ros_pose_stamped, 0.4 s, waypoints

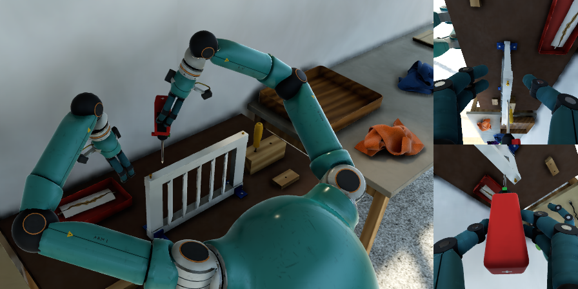R 494 44 1205, 25 34 -91, -80 60 1, 36, tips 0 -27 144, 12 26 146, -12 26 146. L 472 198 1097, 4 -31 -95, 100 8 1, 48, tips 0 33 145, 12 -32 146, -12 -32 146. Base. Camera -460 610 1935, 63 -50 -60, -59 -81 6
right_pose: {position: {x: 0.4943, y: 0.0439, z: 1.2054}, orientation: {x: -0.435, y: 0.874, z: 0.100, w: 0.192}}
right_gripper: {position: 0.0356}
right_thumb: {thumb_x: 0.0000, thumb_y: -0.0265, thumb_z: 0.1443}
right_index: {index_x: 0.0115, index_y: 0.0261, index_z: 0.1463}
right_middle: {middle_x: -0.0115, middle_y: 0.0262, middle_z: 0.1456}
left_pose: {position: {x: 0.4718, y: 0.1983, z: 1.0969}, orientation: {x: 0.670, y: 0.726, z: -0.102, w: 0.119}}
left_gripper: {position: 0.0481}
left_thumb: {thumb_x: 0.0000, thumb_y: 0.0331, thumb_z: 0.1455}
left_index: {index_x: 0.0115, index_y: -0.0322, index_z: 0.1464}
left_middle: {middle_x: -0.0115, middle_y: -0.0320, middle_z: 0.1463}
base: {forward: 0.0000, left: 0.0000, turn_left: 0.000}

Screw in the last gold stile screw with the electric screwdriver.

right_pose: {position: {x: 0.4907, y: 0.0889, z: 1.2076}, orientation: {x: -0.445, y: 0.868, z: 0.104, w: 0.193}}
right_gripper: {position: 0.0209}
right_thumb: {thumb_x: 0.0000, thumb_y: 0.0005, thumb_z: 0.1338}
right_index: {index_x: 0.0115, index_y: 0.0026, index_z: 0.1385}
right_middle: {middle_x: -0.0115, middle_y: 0.0034, middle_z: 0.1381}
left_pose: {position: {x: 0.4714, y: 0.1986, z: 1.0966}, orientation: {x: 0.670, y: 0.726, z: -0.102, w: 0.119}}
left_gripper: {position: 0.0485}
left_thumb: {thumb_x: 0.0000, thumb_y: 0.0339, thumb_z: 0.1454}
left_index: {index_x: 0.0115, index_y: -0.0326, index_z: 0.1461}
left_middle: {middle_x: -0.0115, middle_y: -0.0323, middle_z: 0.1463}
base: {forward: -0.0001, left: 0.0001, turn_left: 0.000}
